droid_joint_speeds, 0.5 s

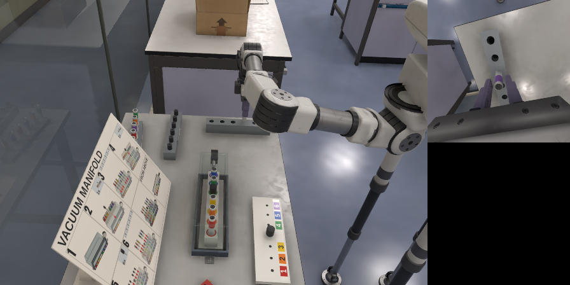R joints -16 104 92 106 77 85 90, 623 -298 94, 0 0 -100, -1 100 0, 28. Torso joints 578. Base. Camera 724 775 827, 1 -77 -64, -100 -3 3

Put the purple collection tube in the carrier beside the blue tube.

[0.00, 0.00, 0.00, 0.00, 0.00, 0.00, 0.00, 1.00, 0.000, 0.000, 0.000, 0.000]
